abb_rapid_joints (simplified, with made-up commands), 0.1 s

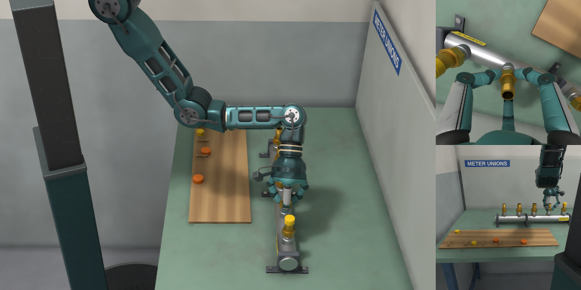R joints 33 27 72 -40 -94 -99, 422 -306 928, 0 0 -100, 48 87 0, 27, tips 0 -23 151, 18 10 152, -18 11 151. Torso joints 811. Base. Camera -158 -1288 1960, 29 75 -60, 93 -36 0
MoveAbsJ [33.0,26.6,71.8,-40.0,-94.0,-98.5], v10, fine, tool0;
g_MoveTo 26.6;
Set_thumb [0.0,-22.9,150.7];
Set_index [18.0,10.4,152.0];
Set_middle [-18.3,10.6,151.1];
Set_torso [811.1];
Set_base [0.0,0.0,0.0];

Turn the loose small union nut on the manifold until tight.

MoveAbsJ [34.1,21.5,80.3,-34.8,-82.1,-119.3], v400, fine, tool0;
g_MoveTo 28.2;
Set_thumb [0.0,-24.3,150.6];
Set_index [17.8,10.0,152.2];
Set_middle [-19.8,11.1,151.1];
Set_base [0.2,0.0,0.0];
